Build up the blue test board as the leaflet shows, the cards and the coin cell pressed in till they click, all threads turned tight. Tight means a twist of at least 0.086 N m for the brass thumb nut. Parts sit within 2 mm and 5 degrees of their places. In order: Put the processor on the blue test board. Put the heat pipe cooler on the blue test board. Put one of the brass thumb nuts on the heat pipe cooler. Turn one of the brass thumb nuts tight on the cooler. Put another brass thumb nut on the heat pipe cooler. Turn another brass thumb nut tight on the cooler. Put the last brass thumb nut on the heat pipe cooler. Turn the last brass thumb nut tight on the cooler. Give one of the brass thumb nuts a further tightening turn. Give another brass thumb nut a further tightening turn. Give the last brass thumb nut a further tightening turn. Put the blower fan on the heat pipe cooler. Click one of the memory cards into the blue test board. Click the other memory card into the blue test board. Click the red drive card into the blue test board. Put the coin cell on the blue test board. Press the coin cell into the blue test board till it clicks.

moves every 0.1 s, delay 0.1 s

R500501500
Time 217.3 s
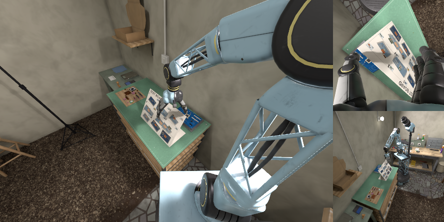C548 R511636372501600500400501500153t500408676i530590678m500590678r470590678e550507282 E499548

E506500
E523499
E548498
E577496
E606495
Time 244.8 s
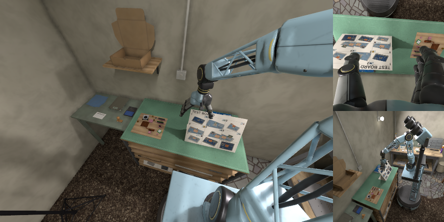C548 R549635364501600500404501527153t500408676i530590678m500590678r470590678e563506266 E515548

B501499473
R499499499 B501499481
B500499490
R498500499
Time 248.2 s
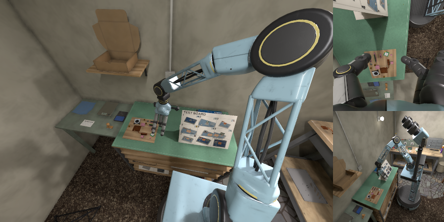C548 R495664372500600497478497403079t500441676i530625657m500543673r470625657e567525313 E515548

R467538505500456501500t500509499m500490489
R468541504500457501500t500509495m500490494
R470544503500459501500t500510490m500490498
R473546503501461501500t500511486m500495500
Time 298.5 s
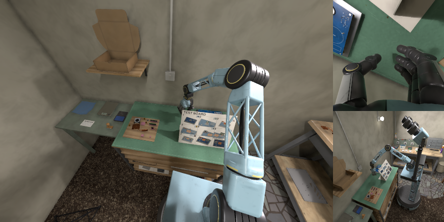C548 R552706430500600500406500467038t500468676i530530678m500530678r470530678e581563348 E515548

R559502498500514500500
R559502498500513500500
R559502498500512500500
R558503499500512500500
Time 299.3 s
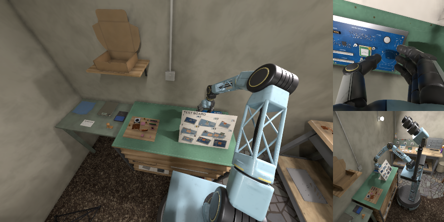C548 R599708429499600500400499502038t500468676i530530678m500530678r470530678e602564341 E515548

R539506500500508499500
R528505500500506499500
R520504501500504499500
R513504501500502500500
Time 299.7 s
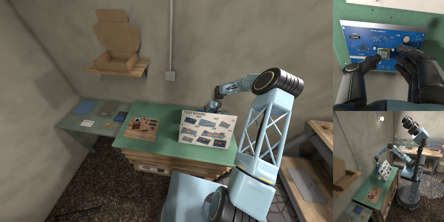C548 R614710429500600500401500513038t500468676i530530678m500530678r470530678e609567340 E515548

R509505500500502500500
hold
hold
hold
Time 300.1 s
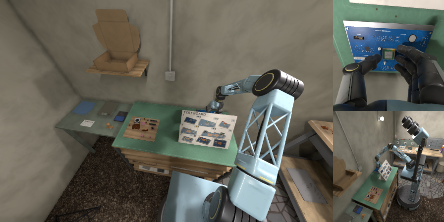C548 R617711429500600500401500515038t500468676i530530678m500530678r470530678e611569340 E515548

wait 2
R500502500
R499505500
R499509501500499499500
R499510501
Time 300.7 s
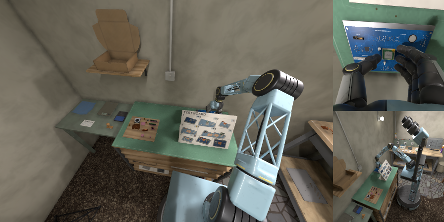C548 R617712429500600500401500515038t500468676i530530678m500530678r470530678e611570340 E515548

R499509500
R500506499
R500505499
R500503500
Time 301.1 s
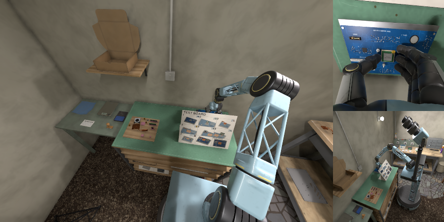C548 R616716429501600500401501514038t500468676i530530678m500530678r470530678e610572342 E515548

R500502499
R500500497
R500500495
R500500495
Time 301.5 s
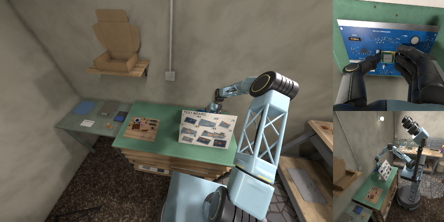C548 R616717428501600500401501514038t500468676i530530678m500530678r470530678e610572342 E515548

hold
R499500497
Rt500500501
hold
Rm500500501
hold
R500501495
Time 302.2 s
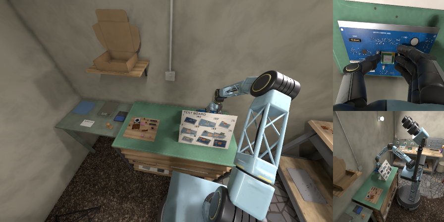C548 R616717428501600500401501513039t500468676i530530678m500530678r470530678e610571341 E515548

R499501493
R499501490499501500500
R499501488
R498501486t500500499
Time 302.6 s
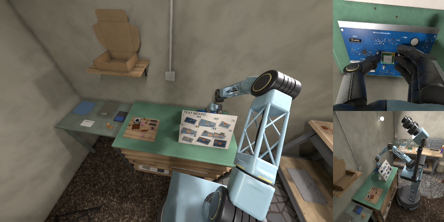C548 R616716427501600501401501514038t500468676i530530678m500530679r470530678e610570340 E515548

Rm500499499
R499500490
R499497492
R499494494
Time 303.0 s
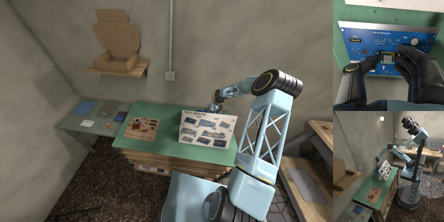C548 R616716426501600501401501514039t500468676i530530678m500530678r470530678e610569340 E515548

R499490494
R499489496
R500491497
hold
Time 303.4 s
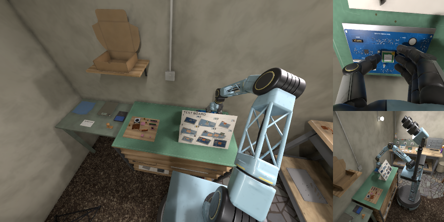C548 R616713425501600500401501515038t500468675i530530678m500529678r470530678e610567339 E515548

hold
Rm500501500
hold
hold
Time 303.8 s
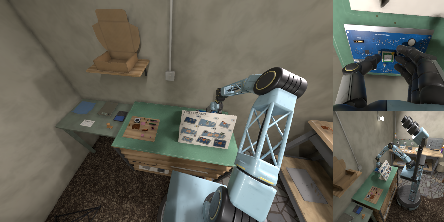C548 R616712425501600500401501514038t500468675i530530678m500529678r470530678e610566339 E515548

R500501503500500501500
R501503507
R501506507
R500507506
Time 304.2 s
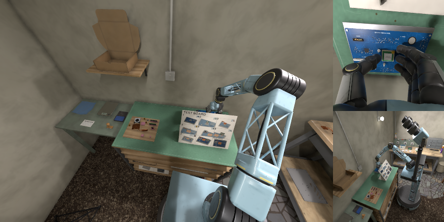C548 R616713426500600500401500514039t500468675i530530678m500530678r470530678e610568339 E515548

R500508503
R501509501
R500509499
R500507500
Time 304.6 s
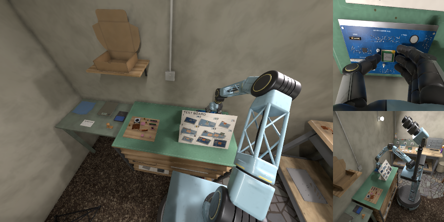C548 R616716427500600499401500514039t500468675i530530678m500530678r470530678e611571341 E515548

R500504499
R500502499
R500501497
R499500496
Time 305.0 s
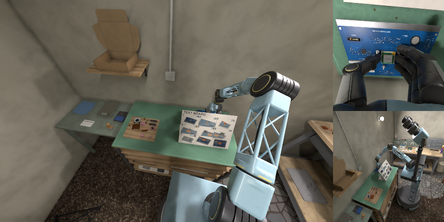C548 R616718427500600500401500514039t500468675i530530678m500530678r470530678e611572342 E515548

R499500495
R499500494
R499501493
R499501491t500501501
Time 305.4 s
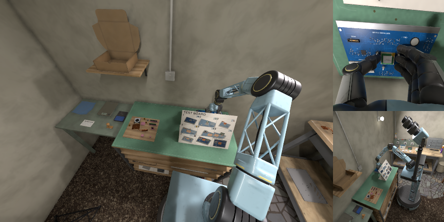C548 R616717426500600500401500514039t500468675i530530678m500530678r470530678e611571341 E515548

R499501491m500500501
R499502490499501500500
hold
hold
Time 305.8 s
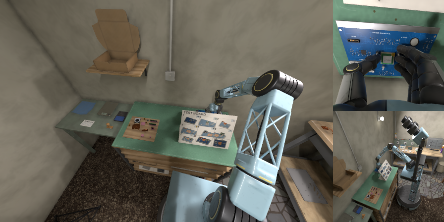C548 R616717426500600501401500514039t500468677i530530678m500529678r470530678e611570340 E515548

hold
Rt500501499
hold
R500502493
R500500495
R500497496t500502499
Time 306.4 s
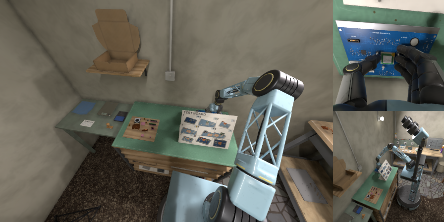C548 R616717425500600501401500514039t500468676i530530678m500530678r470530678e611570340 E515548

R500493496
R500489496
R499487496m500499499
R499490498
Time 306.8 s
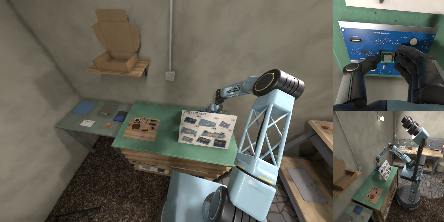C548 R616715425500600500401500514038t500469675i530530678m500530679r470530678e611569339 E515548

R500494499t500499500m500498499
Rt500499501m500499500
hold
hold
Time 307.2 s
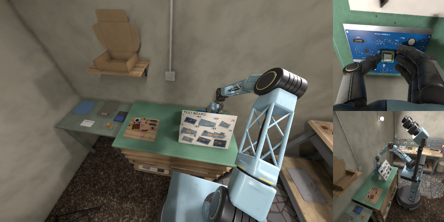C548 R616712425500600500401500515037t500469675i530530678m500529678r470530678e611567339 E515548

hold
R493498500500502500500t500502500i500499500m500498500r500498500
R486497500500505500500t500501500i500500501m500499500r500499500
R476496501500509500500t500508498i500497499m500496499r500496499
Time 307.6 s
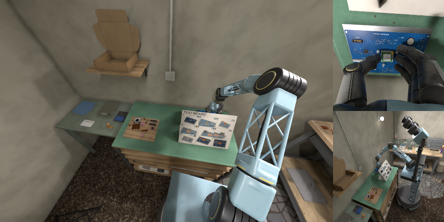C548 R614712425500600500401500516036t500469676i530529678m500528678r470529678e610567339 E515548

R470497501500512499500t500502500i500499500m500499500r500498500
R458498502500516499500t500502500i500499500r500499500
R448497502499519499500t500510497i500494499m500495499r500494499
R442497503499521499500t500500501i500499500m500499500r500499500
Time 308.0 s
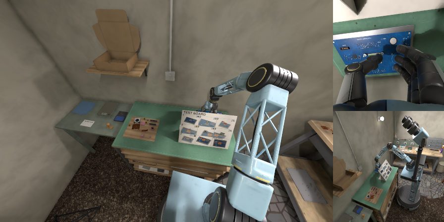C548 R601711426501600500406501535031t500473676i530528678m500527678r470527678e601563341 E515548

R442498503499522499500i500499500
R443499504499521499500
R443498504499521500500t500498500
R443498504499521500500
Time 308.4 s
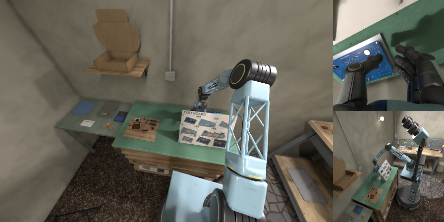C548 R578710427502600498421502561029t500473676i530526678m500525678r470525678e583560345 E515548

R443498505499520500500
R443499505499520499500
R442500504499520499500
R442500502499519499500
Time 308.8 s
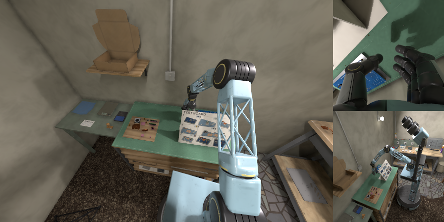C548 R554709429502600497442504581030t500473676i530526678m500525678r470525678e567561348 E515548

R442499502500518500500
R443500502500517500500
R443500501499517500500
R443501499499516500500
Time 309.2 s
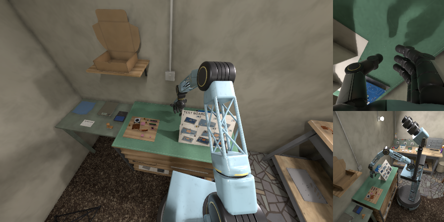C548 R531709431501600496464504593030t500473676i530526678m500525678r470525678e550562350 E515548

R442501498499515500500
R443500496500514500500
R443500494500512500500
R443501491500510500500
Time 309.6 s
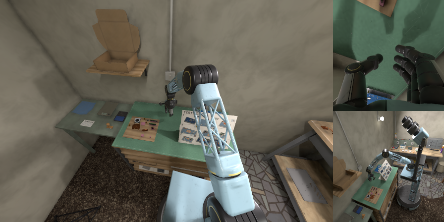C548 R508710430501600495485505599030t500473676i530526678m500525678r470525678e535566349 E515548

R444501489500507500500
R444501487500505500500
R445501483
R446502478
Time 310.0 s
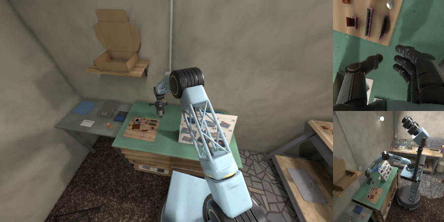C548 R485710425500600494494506600030t500473676i530526678m500525678r470525678e521568347 E515548

R448503475
R451503470
R455503466
R459504461
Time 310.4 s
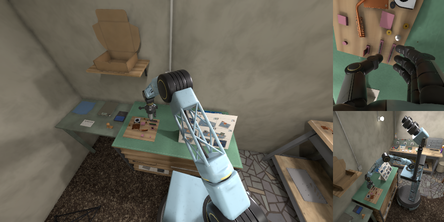C548 R465711415500600495494505600030t500473676i530526678m500525678r470525678e509568342 E515548

R464505458
R472506461
R481506468
R489506476
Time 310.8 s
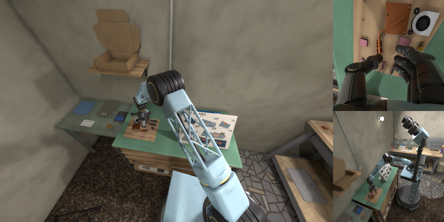C548 R451714400500600495494505600030t500473676i530526678m500525678r470525678e500565335 E515548

R494506482
R496505488
R498505492
R499503496
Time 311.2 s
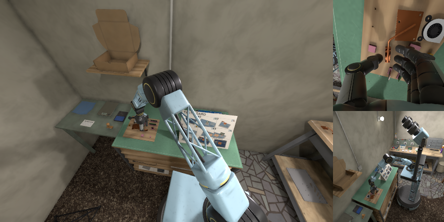C548 R448716393500600495494505600030t500473676i530526678m500525678r470525678e497564332 E515548

hold
hold
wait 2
R501503501t500503500i500497500m500497500r500497500
R501507501t500502499i500499500m500499500r500499500
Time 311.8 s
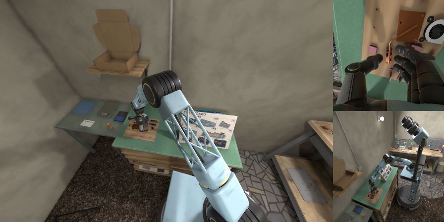C548 R448717392500600495494505600030t500473676i530526678m500525678r470525678e496564332 E515548

R501512501t500508498i500497499m500496499r500496499
R500513500t500501500i500498500m500499500r500499500
R500512500t500504499i500498500m500498500r500498500
R500509500t500498501i500501501m500500501r500500501
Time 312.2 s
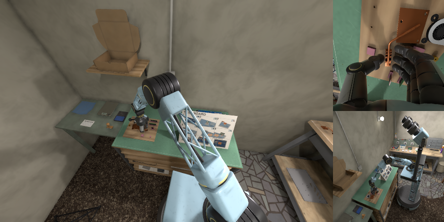C548 R448721392500600494494506600023t500477675i530523677m500523677r470523678e496567334 E515548

R501507500t500501500i500500501r500499500
R501505499t500498501r500501500
Ri500499500
Rr500501500
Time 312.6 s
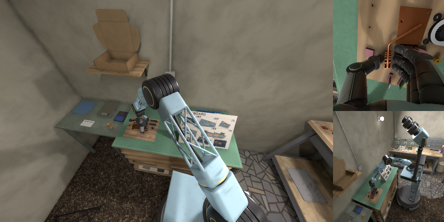C548 R448724393500600495494505600023t500477675i530523678m500522678r470522678e495569335 E515548

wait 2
R501501498502500500500r500501501
R501501497504500500500t500501500i500498500m500498500r500499501
R501500497504500500500t500504500i500495500m500495500r500496500
Ri500495500r500495500
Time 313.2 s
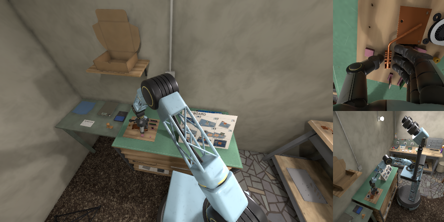C548 R448724392500600498494502600023t500476676i530522678m500522678r470523678e494568333 E515548

Rt500504500i500495500m500495500r500495500
Rt500504500i500495500m500501500r500495500
R500500500t500499500i500495500m500501500r500495500
Ri500495500r500499500
